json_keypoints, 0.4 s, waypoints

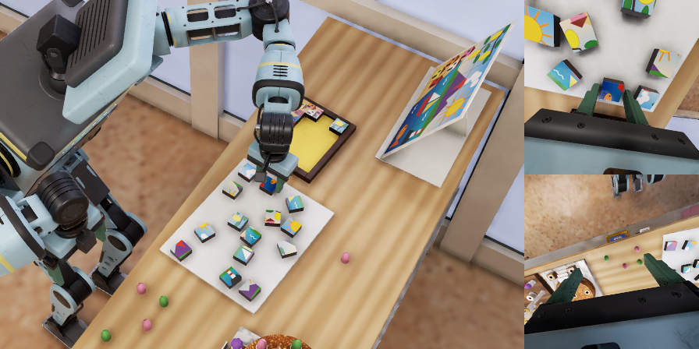R 357 -244 223, 0 0 -100, 0 100 0, 110. L 490 242 31, -1 0 -100, -100 -1 1, 43. Base. Camera 1023 -700 1579, -29 50 -81, 82 57 5
{"right": {"points": [356.9, -243.7, 343.5, 356.9, -308.7, 223.5, 356.9, -178.7, 223.5]}, "left": {"points": [492.0, 241.9, 150.7, 458.9, 241.8, 31.1, 521.9, 242.3, 30.3]}, "base": [0.0, 0.0, 0.000]}

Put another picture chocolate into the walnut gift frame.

{"right": {"points": [356.8, -243.7, 343.5, 356.9, -308.7, 223.5, 356.8, -178.7, 223.6]}, "left": {"points": [491.4, 243.0, 150.9, 464.8, 242.1, 31.1, 515.8, 242.5, 30.7]}, "base": [0.0, 0.1, 0.000]}
